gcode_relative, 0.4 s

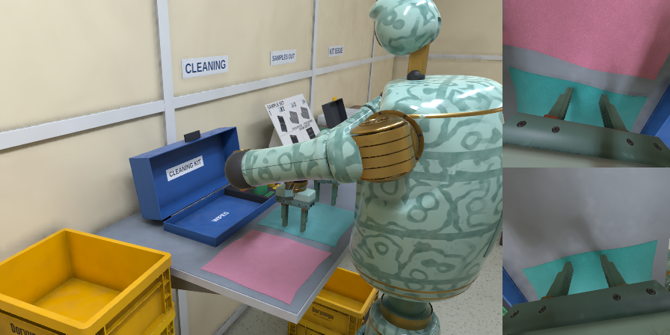R 346 -287 25, -1 0 -100, -100 1 1, 51. L 354 -55 26, 1 0 -100, 100 -1 1, 50. Base. Camera -111 943 587, 50 -80 -32, -85 -53 0

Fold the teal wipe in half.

T1 G91 G1 X-0.4 Y-0.5 Z-11.0
T2 G91 G1 X0.6 Y-0.6 Z-9.4
